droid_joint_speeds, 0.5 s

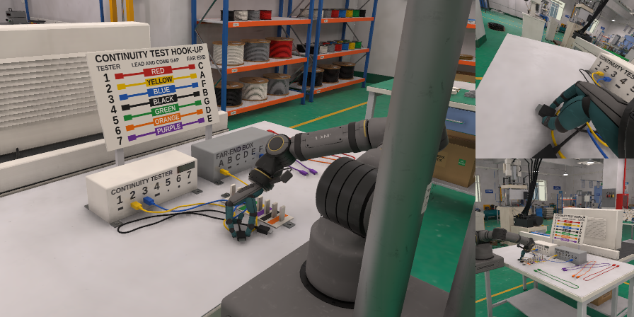R joints 95 77 73 117 143 -56 134, 350 -57 13, -34 28 -90, 64 77 0, 9, tips 13 24 104, 13 55 106, 6 36 62. Torso joints 512. Base. Camera -200 564 525, 63 -69 -37, -73 -68 3

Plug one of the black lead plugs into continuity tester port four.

[0.00, 0.00, 0.00, 0.00, 0.00, 0.00, 0.00, 1.00, 0.003, 0.030, -0.010, 0.004, -0.026, -0.012, 0.000, 0.002, -0.009, 0.000, 0.000, 0.000, 0.000]
